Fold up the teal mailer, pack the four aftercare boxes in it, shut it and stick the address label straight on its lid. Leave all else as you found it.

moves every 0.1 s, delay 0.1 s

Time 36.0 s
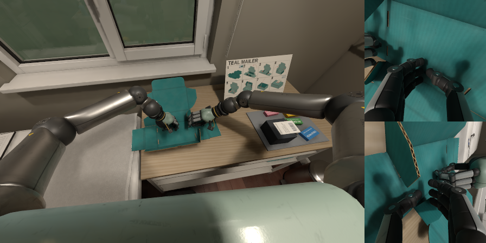C556 R515653349426567498433426498017t500482645i523516647m500517647r477518647e617567302 L486662350533593516416537460003t500510644i523490647m500489647r477490647e402588297 E495555

R536464499500494500500r500501500e517474487 Lt500510504
R547475507500496501500t500498500
R553492509r500498500
R554509509
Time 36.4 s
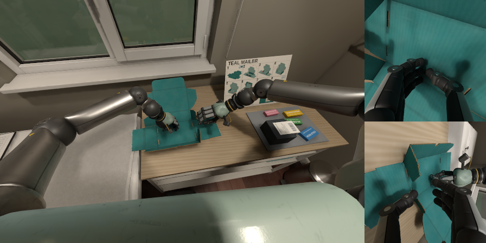C556 R530639346426567492434426491031t500475645i523523647m500523647r477525647e625558295 L486662350533593516416537460003t500510644i523490647m500489647r477490647e402588297 E495555

R551520511
R545528512 Lt500511504
R538531512
R528530509500500499500
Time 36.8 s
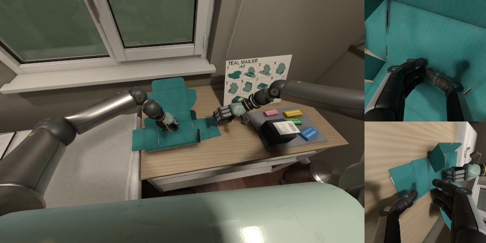C556 R552647351426566491434425492031t500475645i523523647m500523647r477524647e627559292 L486662350533593516416537460003t500510644i523490647m500489647r477490647e401588297 E495555

R517527505
R507523502
R501517501 Lt500511504
R499509500
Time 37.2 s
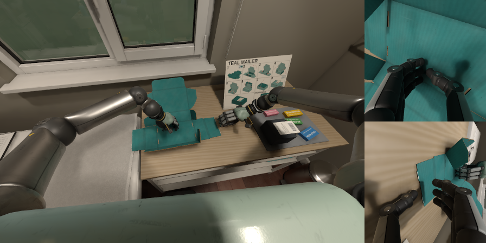C556 R560659353426567491434425492031t500475645i523523647m500523647r477524647e624563295 L486662350533593516416537460004t500511644i523490647m500489647r477490647e401588297 E495555

hold
hold
R485500509500495500500t500497501
R472499517500492500500 Lt500511504
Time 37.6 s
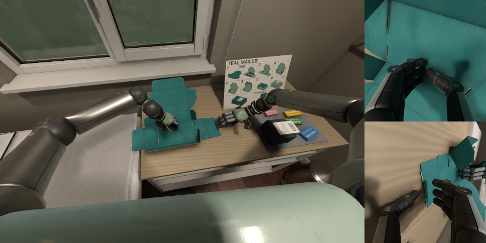C556 R560661354426567491434426492029t500477644i523523647m500523647r477524647e623565296 L486662351533593516416537460004t500511644i523490647m500489647r477490647e402588297 E495555

R473498513500494500500t500496501
R485498503t500496501
R495495498500499501500e499497503 Lt500512504
R497492498499499502500t500497501e499496502
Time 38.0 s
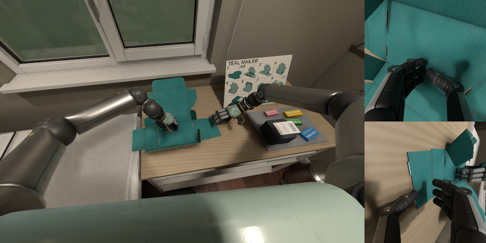C556 R552660358427567486434426486031t500475645i523523647m500523647r477524647e616565303 L486662350534593516416537460004t500511644i523490647m500489647r477490647e402588296 E495555

R496489499499500502500e501496500
R495486499500500502500t500501500e503496498
R493485499500500502500t500503500e502495498
R491484498499500503500t500505500
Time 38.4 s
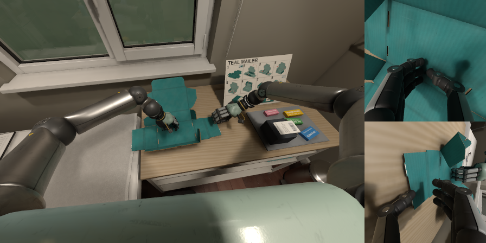C556 R551655357426565485436424487036t500469646i523523647m500523647r477524647e617561302 L486662350533593516416537460005t500512644i523490647m500489647r477490647e401588297 E495555

R487484497499500503500t500507499 Lt500511505
R483486496500500504500t500508499 Lt500510505
R480488496500499504500t500510498
R480490496499499504500t500510498
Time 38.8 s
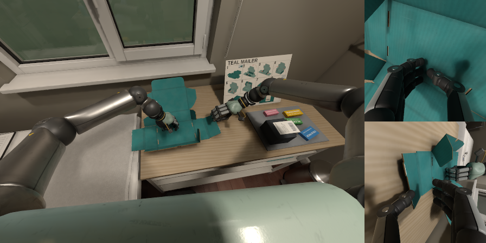C556 R548649357424564485438423488037t500469646i523523647m500523647r477524647e619560301 L485662350533593517416537460005t500512644i523490647m500489647r477490647e401588297 E495555

R490492498499499502500t500509499
R506496501500500500500 Lt500509504
R521507504500500499500t500499501
R528521505t500496501
